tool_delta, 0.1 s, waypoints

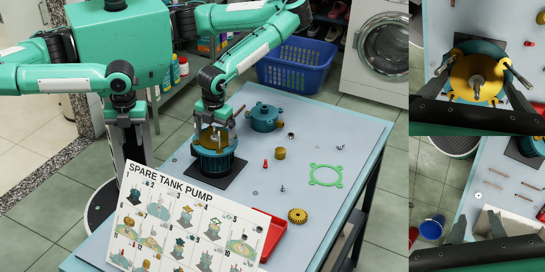R -244 864 1099, 0 100 0, 100 0 -1, 42. L -5 972 1246, 1 100 0, 85 -1 -53, 110. Base. Camera 1123, -2 61 79, 100 4 0

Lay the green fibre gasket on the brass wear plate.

R500500500500500501500 L503504412501500501500 B500500500
